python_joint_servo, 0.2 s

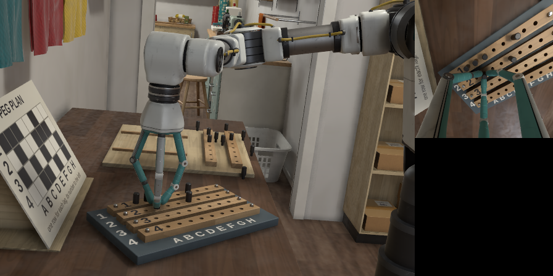R joints 80 11 -86 92 77 -92 -77, 568 90 52, 0 1 -100, -92 39 0, 10, tips 0 -10 199, 11 6 199, -10 6 199. Torso joints 332. Base. Camera 471 1026 453, 1 -96 -27, -100 -3 9
arm.servo_j([1.399, 0.193, -1.499, 1.611, 1.352, -1.604, -1.335])
arm.gripper.move(0.010)
arm.move_thumb(0.000, -0.010, 0.199)
arm.move_index(0.011, 0.006, 0.199)
arm.move_middle(-0.010, 0.006, 0.199)
torso.move(0.332)
base.move(0.000, 0.000, 0.000)

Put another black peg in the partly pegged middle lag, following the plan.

arm.servo_j([1.398, 0.194, -1.499, 1.612, 1.351, -1.602, -1.335])
arm.gripper.move(0.014)
arm.move_thumb(0.000, -0.013, 0.199)
arm.move_index(0.013, 0.008, 0.199)
arm.move_middle(-0.012, 0.007, 0.199)
